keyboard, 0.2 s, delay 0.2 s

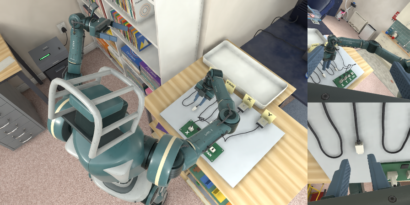R 168 1150 636, -33 92 -20, 71 11 -70, 30. L -206 715 754, 93 12 -34, -27 -37 -89, 110. Base. Camera 1236, -7 87 48, 100 8 0

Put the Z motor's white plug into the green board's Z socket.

R> a1 f2 k1 e1 l1
